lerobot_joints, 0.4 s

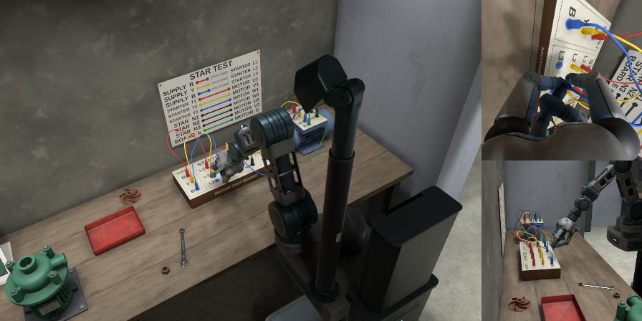R joints -71 73 17 127 -4 2 29, 567 168 889, 56 5 -83, 73 -50 46, 0, tips 0 -14 154, 23 0 160, 0 -24 98, 0 0 147. Torso joints 564. Base. Camera -532 624 2006, 67 -32 -67, -49 -87 -7
{"j1.pos": -71.5, "j2.pos": 73.2, "j3.pos": 17.0, "j4.pos": 127.0, "j5.pos": -4.1, "j6.pos": 1.9, "j7.pos": 28.8, "grip.pos": 0, "thumb_x.pos": 0.0, "thumb_y.pos": -14.0, "thumb_z.pos": 154.5, "index_x.pos": 22.6, "index_y.pos": 0.0, "index_z.pos": 160.1, "middle_x.pos": 0.0, "middle_y.pos": -23.7, "middle_z.pos": 98.1, "ring_x.pos": -0.3, "ring_y.pos": 0.0, "ring_z.pos": 147.0, "t1.pos": 564.2, "forward.pos": 0.0, "left.pos": 0.0, "turn_left.pos": 0.0}

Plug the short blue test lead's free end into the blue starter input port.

{"j1.pos": -71.9, "j2.pos": 73.6, "j3.pos": 17.6, "j4.pos": 127.7, "j5.pos": -3.9, "j6.pos": -0.1, "j7.pos": 30.0, "grip.pos": 0, "thumb_x.pos": 0.0, "thumb_y.pos": -7.6, "thumb_z.pos": 151.5, "index_x.pos": 7.4, "index_y.pos": 0.0, "index_z.pos": 153.3, "middle_x.pos": 0.0, "middle_y.pos": -23.9, "middle_z.pos": 97.9, "ring_x.pos": 6.5, "ring_y.pos": 0.0, "ring_z.pos": 142.4, "t1.pos": 564.1, "forward.pos": 0.0, "left.pos": 0.0, "turn_left.pos": 0.0}
